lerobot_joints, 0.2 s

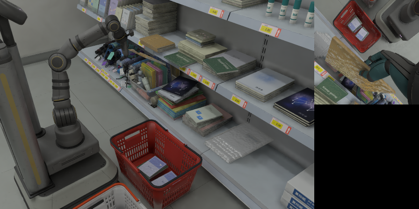R joints -74 24 -109 70 -144 -91 -21, 488 -28 761, 90 -1 -44, -44 0 -90, 4, tips 15 31 103, 20 46 104, 4 48 104. Torso joints 15. Base. Camera -289 -1189 1378, 51 65 -56, 79 -62 0
{"j1.pos": -74.1, "j2.pos": 24.3, "j3.pos": -108.6, "j4.pos": 70.4, "j5.pos": -144.0, "j6.pos": -90.7, "j7.pos": -21.5, "grip.pos": 4, "thumb_x.pos": 15.1, "thumb_y.pos": 30.9, "thumb_z.pos": 103.5, "index_x.pos": 20.4, "index_y.pos": 46.1, "index_z.pos": 103.9, "middle_x.pos": 3.6, "middle_y.pos": 48.0, "middle_z.pos": 103.8, "t1.pos": 14.5, "forward.pos": 0.0, "left.pos": 0.0, "turn_left.pos": 0.0}

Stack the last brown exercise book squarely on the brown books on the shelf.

{"j1.pos": -74.3, "j2.pos": 24.4, "j3.pos": -108.8, "j4.pos": 70.5, "j5.pos": -143.9, "j6.pos": -90.6, "j7.pos": -21.5, "grip.pos": 0, "thumb_x.pos": 20.4, "thumb_y.pos": 56.8, "thumb_z.pos": 90.0, "index_x.pos": 16.1, "index_y.pos": 29.7, "index_z.pos": 95.7, "middle_x.pos": 3.4, "middle_y.pos": 42.5, "middle_z.pos": 100.9, "t1.pos": 14.6, "forward.pos": 2.5, "left.pos": 35.5, "turn_left.pos": -0.4}
